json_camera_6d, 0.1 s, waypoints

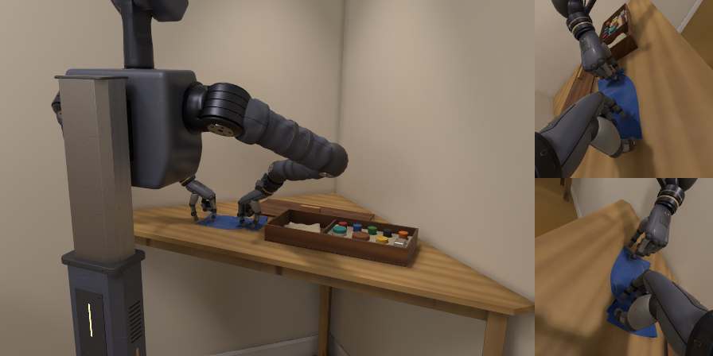R -63 159 1610, -1 97 24, -89 -12 45, 8, tips 16 30 123, 16 64 125, 6 44 70, -10 41 62, -22 40 56. L -224 141 1657, -1 97 24, -99 -4 11, 26, tips 15 -18 124, 15 -75 125, 7 -43 74, -10 -40 66, -21 -39 60. Base. Camera 550, 1 -97 -24
{"right": {"position": [-0.063, 0.159, 1.610], "rotation": [-0.464, 0.204, -0.862, -0.886, -0.118, 0.449], "gripper": 0.008, "thumb": [0.016, 0.030, 0.123], "index": [0.016, 0.064, 0.125], "middle": [0.006, 0.044, 0.070], "ring": [-0.010, 0.041, 0.062], "little": [-0.022, 0.040, 0.056]}, "left": {"position": [-0.224, 0.141, 1.657], "rotation": [-0.115, 0.238, -0.964, -0.993, -0.037, 0.110], "gripper": 0.026, "thumb": [0.015, -0.018, 0.124], "index": [0.015, -0.075, 0.125], "middle": [0.007, -0.043, 0.074], "ring": [-0.010, -0.040, 0.066], "little": [-0.021, -0.039, 0.060]}, "base": [0.000, 0.000, 0.000]}

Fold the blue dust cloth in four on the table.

{"right": {"position": [-0.062, 0.160, 1.610], "rotation": [-0.464, 0.204, -0.862, -0.886, -0.118, 0.449], "gripper": 0.013, "thumb": [0.015, 0.026, 0.124], "index": [0.015, 0.067, 0.125], "middle": [0.006, 0.044, 0.071], "ring": [-0.010, 0.041, 0.062], "little": [-0.021, 0.039, 0.057]}, "left": {"position": [-0.224, 0.139, 1.656], "rotation": [-0.115, 0.238, -0.964, -0.993, -0.037, 0.110], "gripper": 0.026, "thumb": [0.015, -0.018, 0.124], "index": [0.015, -0.075, 0.125], "middle": [0.007, -0.043, 0.074], "ring": [-0.010, -0.040, 0.066], "little": [-0.021, -0.039, 0.059]}, "base": [0.000, 0.000, 0.000]}
